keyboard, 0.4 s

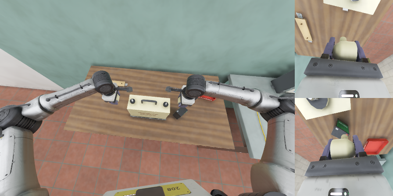R 204 533 217, 0 100 0, 11 0 99, 47. L -189 530 234, 0 100 0, -11 0 -99, 47. Base. Head -7 66. Camera 738, 0 91 41, 100 0 0

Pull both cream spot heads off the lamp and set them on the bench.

R> d82 f59 w12 x10 L> a87 f52 w10 x10
